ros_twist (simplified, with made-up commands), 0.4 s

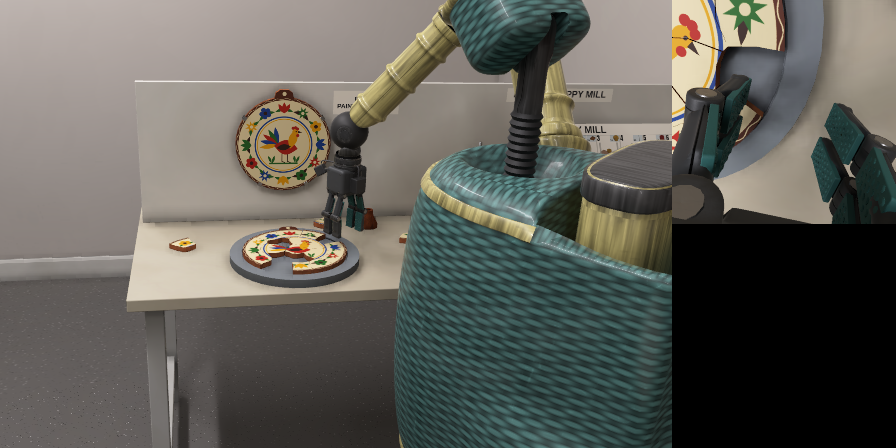R 641 -346 60, 1 1 -100, -11 -99 -1, 61. Base. Camera -399 946 711, 59 -72 -36, -76 -65 4

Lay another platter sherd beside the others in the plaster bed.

twist: {linear: {x: -0.120, y: -0.217, z: -0.007}, angular: {x: -0.01, y: 0.01, z: 1.24}}
gripper: {position: 0.061}
cmd_vel: {linear: {x: 0.000, y: 0.000}, angular: {z: 0.000}}
